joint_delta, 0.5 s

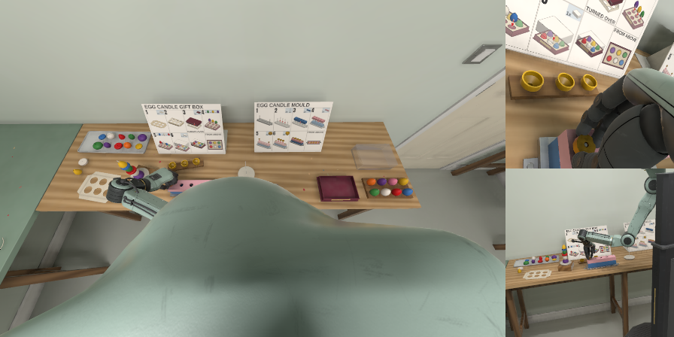R joints -52 19 83 -38 -105 91, 492 329 903, 1 0 -100, 68 -73 1, 17, tips 20 36 148, 31 73 150, 7 71 149, -13 52 68. Torso joints 755. Base. Camera 90 -14 1714, 43 -10 -90, -23 -97 0

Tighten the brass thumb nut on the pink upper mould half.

R513441587522606303503t500499500i500502500m500501500r500500500 B500500500
